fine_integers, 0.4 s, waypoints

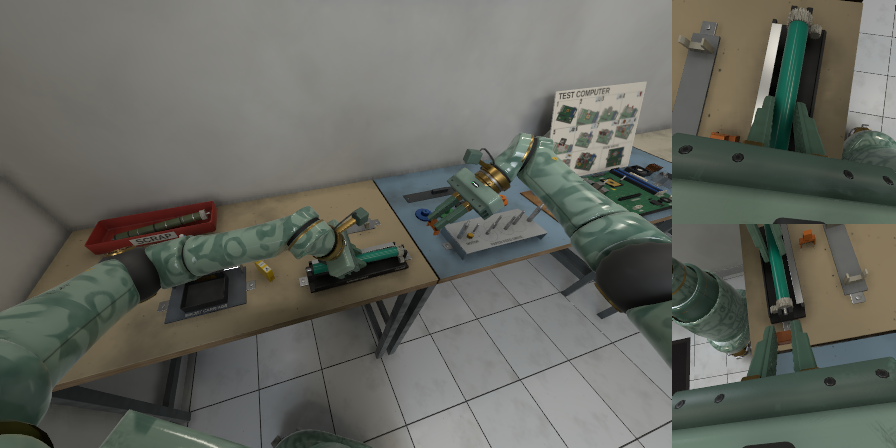R 595 -135 124, -33 63 -70, 88 47 0, 17. L 504 32 49, 41 -45 -79, -87 -45 -20, 23. Base. Head 12 46. Camera 172 17 509, 68 14 -72, 21 -98 0
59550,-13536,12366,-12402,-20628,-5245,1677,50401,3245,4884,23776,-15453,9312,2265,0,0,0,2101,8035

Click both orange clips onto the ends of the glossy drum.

59569,-13540,12347,-12409,-20639,-5240,0,50457,3382,4113,23660,-15367,9549,16,6,8,-3,2082,8033
